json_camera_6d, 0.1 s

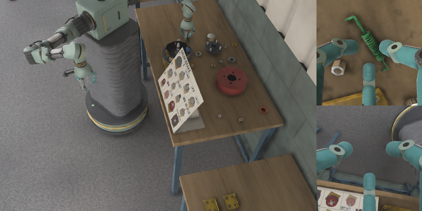R -385 -116 1656, 0 61 79, 4 -79 61, 50, tips 0 -33 147, 29 16 147, -28 17 147. L 206 -506 2260, 0 60 80, 94 -26 20, 31, tips 0 24 146, 20 -12 146, -21 -12 146. Base. Camera 1518, 0 -61 -80
{"right": {"position": [-0.385, -0.116, 1.656], "rotation": [-0.999, -0.032, 0.025, 0.041, -0.793, 0.608], "gripper": 0.050, "thumb": [0.000, -0.033, 0.147], "index": [0.029, 0.016, 0.147], "middle": [-0.028, 0.017, 0.147]}, "left": {"position": [0.206, -0.506, 2.260], "rotation": [-0.330, -0.753, 0.570, 0.944, -0.265, 0.197], "gripper": 0.031, "thumb": [0.000, 0.024, 0.146], "index": [0.020, -0.012, 0.146], "middle": [-0.021, -0.012, 0.146]}, "base": [0.000, 0.000, 0.000]}

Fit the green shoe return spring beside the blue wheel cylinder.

{"right": {"position": [-0.386, -0.116, 1.656], "rotation": [-0.999, -0.033, 0.025, 0.041, -0.794, 0.607], "gripper": 0.050, "thumb": [0.000, -0.033, 0.147], "index": [0.028, 0.017, 0.147], "middle": [-0.028, 0.017, 0.147]}, "left": {"position": [0.205, -0.498, 2.269], "rotation": [-0.331, -0.751, 0.572, 0.944, -0.265, 0.198], "gripper": 0.032, "thumb": [0.000, 0.024, 0.146], "index": [0.020, -0.012, 0.146], "middle": [-0.021, -0.012, 0.146]}, "base": [0.000, 0.000, 0.000]}
